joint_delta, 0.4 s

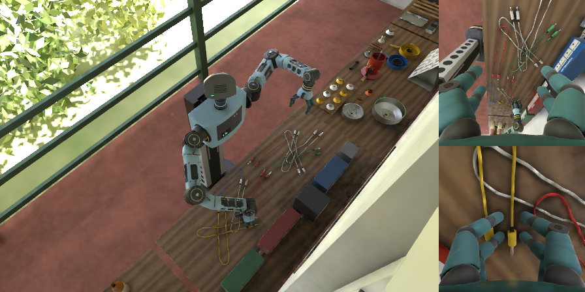R joints 65 46 -94 89 71 -71 -101, 466 -233 816, -2 -4 -100, -86 51 0, 24, tips 19 -20 131, 19 20 131, -19 20 131, -19 -20 131. L joints 86 111 -68 122 115 -99 -155, 300 411 1135, 4 -25 -97, 98 17 0, 88, tips 19 52 131, 19 -52 131, -19 -52 131, -19 52 131. Torso joints 761. Base. Camera 824 -714 2594, -40 35 -85, 71 70 -5

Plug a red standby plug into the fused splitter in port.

R500499500499501499499483t500509500i500492500m500493500r500508500 L500500500500500500500501t500500500i500500500m500500500r500501500 B500500500
